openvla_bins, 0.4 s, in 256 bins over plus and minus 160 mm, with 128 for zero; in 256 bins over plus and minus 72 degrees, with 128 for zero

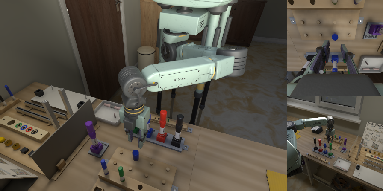R -26 156 616, 2 79 62, -92 -23 32, 33. Base. Camera 1355, -2 -78 -62

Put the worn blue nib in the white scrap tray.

148 58 137 128 128 128 38 128 128 128
